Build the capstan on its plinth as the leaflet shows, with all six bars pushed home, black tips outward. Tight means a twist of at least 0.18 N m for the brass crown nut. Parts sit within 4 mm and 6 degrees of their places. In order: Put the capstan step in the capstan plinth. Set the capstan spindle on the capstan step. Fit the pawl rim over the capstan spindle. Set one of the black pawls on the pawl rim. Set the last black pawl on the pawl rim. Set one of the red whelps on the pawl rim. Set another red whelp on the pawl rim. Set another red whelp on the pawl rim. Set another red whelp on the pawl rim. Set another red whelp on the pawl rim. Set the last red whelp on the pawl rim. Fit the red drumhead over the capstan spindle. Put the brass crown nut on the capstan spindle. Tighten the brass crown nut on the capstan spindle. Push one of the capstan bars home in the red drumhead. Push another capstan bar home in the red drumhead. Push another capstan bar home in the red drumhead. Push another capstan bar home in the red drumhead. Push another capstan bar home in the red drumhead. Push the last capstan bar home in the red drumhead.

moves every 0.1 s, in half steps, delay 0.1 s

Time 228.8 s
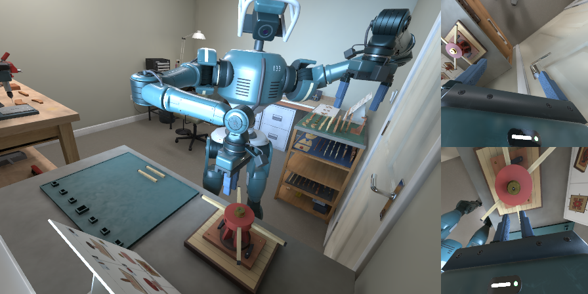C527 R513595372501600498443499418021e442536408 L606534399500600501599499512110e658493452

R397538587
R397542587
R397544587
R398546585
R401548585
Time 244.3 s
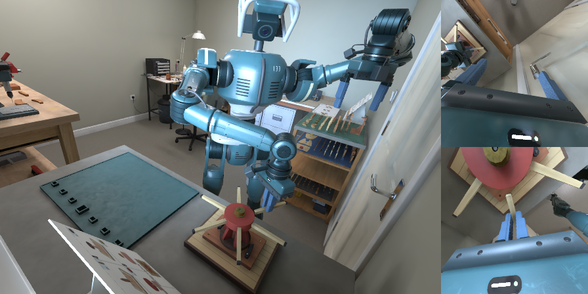C527 R550610369500600500457500590009e481544397 L606534399501600501599499512110e658493452

hold
R497500501500500500509
R496500500
R491500499499500502500
R489500498
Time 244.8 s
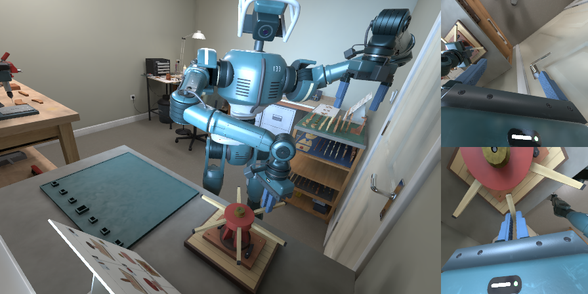C527 R549610369499600499457500590009e480544397 L606534399501600501599499512110e658493452

R488500497499498502500
R489500495
R489500495
R490500496
R489500495
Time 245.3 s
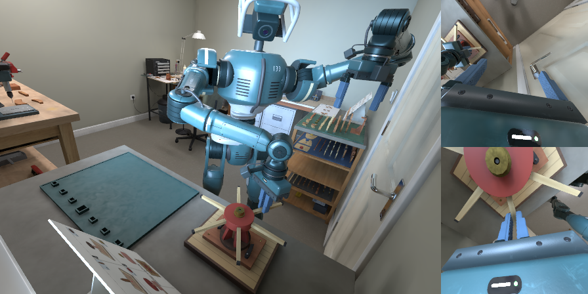C527 R546610368499600499456501590009e478544397 L606534399501600501599499512110e658493452

R489500495
R488500493
R488502493
R489500495501502498509
R490498496
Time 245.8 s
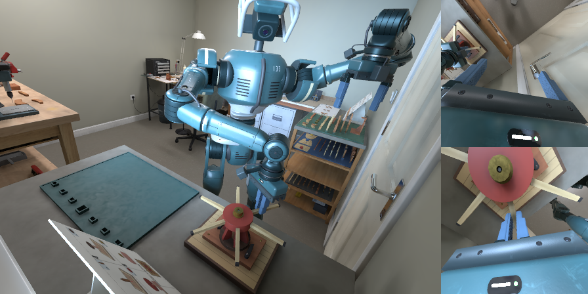C527 R544609366499600499457501590009e476544397 L606534399501600501599499512110e658493452

R487500494501500498500
R485502493
R485502493
R502502501
hold
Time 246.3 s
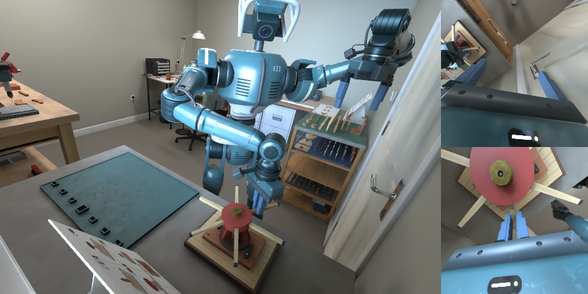C527 R542609366500600500457501590010e474544397 L606534399501600501599499512110e658493452

hold
hold
hold
hold
R503500502
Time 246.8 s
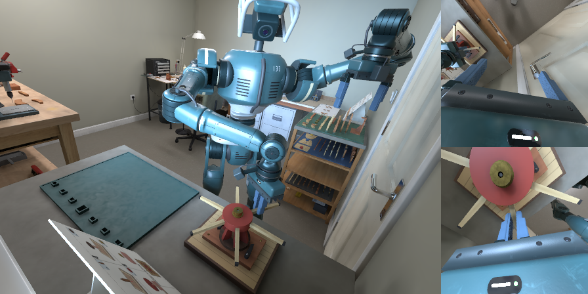C527 R542610366500600500457500590010e474544397 L606534399501600501599499512110e658493452

R507500504499500502500
R509500505
R508498502499500502500
hold
hold
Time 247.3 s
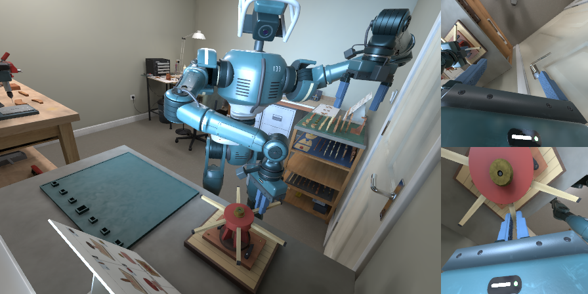C527 R544610367499600499457501590010e476544397 L606534399501600501599499512110e658493452

hold
hold
R498500499
R494498499
R490498496
R489500495501500498500
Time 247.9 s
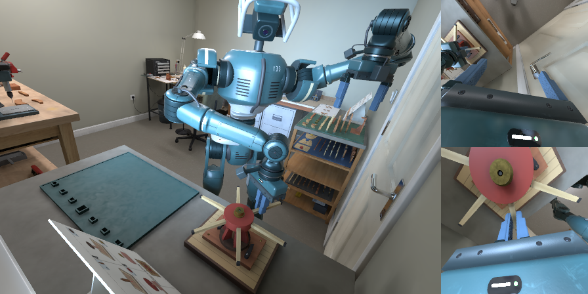C527 R543609366499600499457501590009e475544397 L606534399501600501599499512110e658493452

R490500494
R490500494501502498500
R491498495501502498500
R490498496
R492500498501500498500
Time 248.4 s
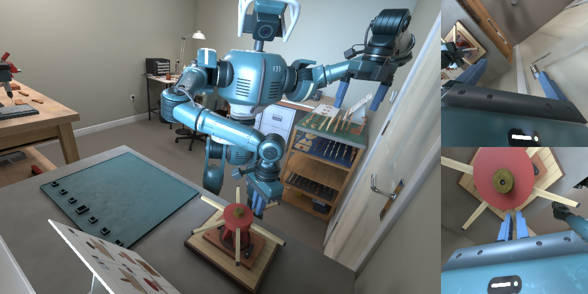C527 R541609365501600500457500590009e473544398 L606534399501600501599499512110e658493452

R495500497
hold
hold
hold
R500500500500500500510
R500500500500500500508
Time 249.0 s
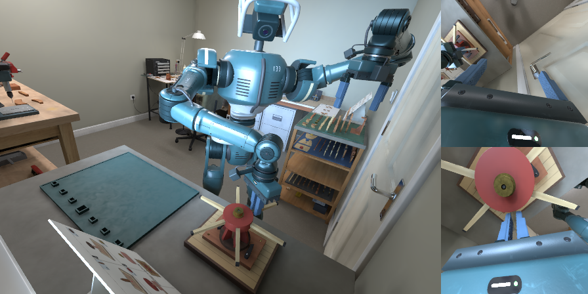C527 R540609364501600500457500590009e472544398 L606534399501600501599499512110e658493452

hold
hold
hold
hold
hold
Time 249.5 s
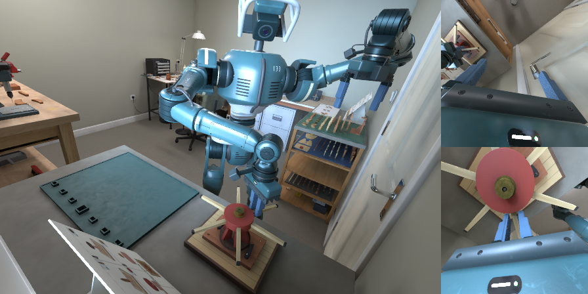C527 R540609364501600500457500590017e472544398 L606534399501600501599499512110e658493452

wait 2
R503500502
R508502502
R511504505
R510504504
hold
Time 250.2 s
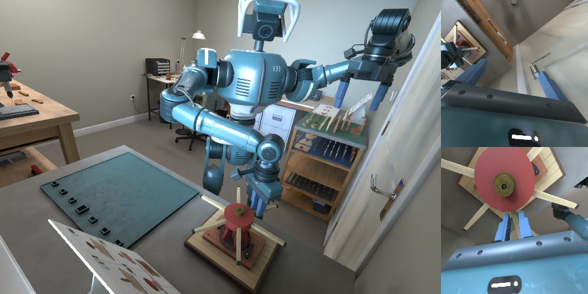C527 R541610365501600500457500590017e474544398 L606534399501600501599499512110e658493452

R502502501
R500500500500500500497
R500500500
R500500500500500500497
hold
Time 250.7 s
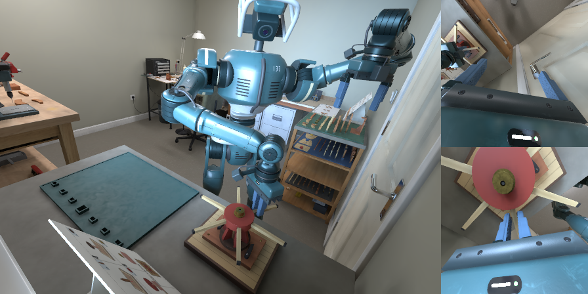C527 R542610365501600500457500590012e474544398 L606534399501600501599499512110e658493452

R500500500500500500497
hold
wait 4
R498498499
R495498497
R493496496
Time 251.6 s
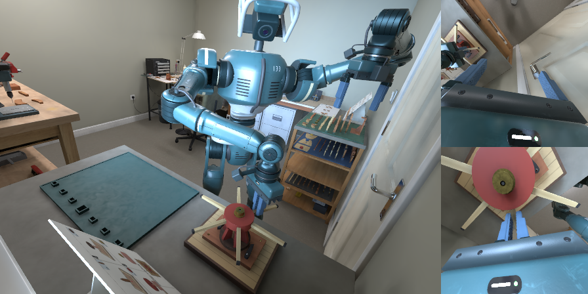C527 R542610365501600500457500590009e474544398 L606534399501600501599499512110e658493452

R490496496
R490498496
hold
hold
hold
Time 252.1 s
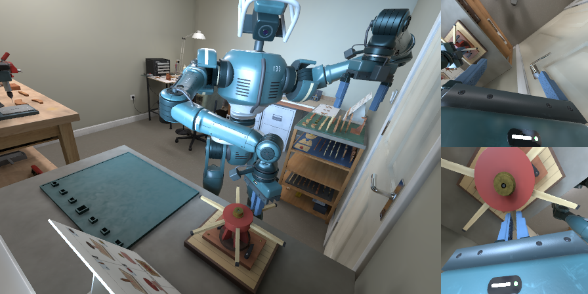C527 R540609364501600500457500590009e472544398 L606534399501600501599499512110e658493452

R500500500500500500508
hold
hold
hold
hold
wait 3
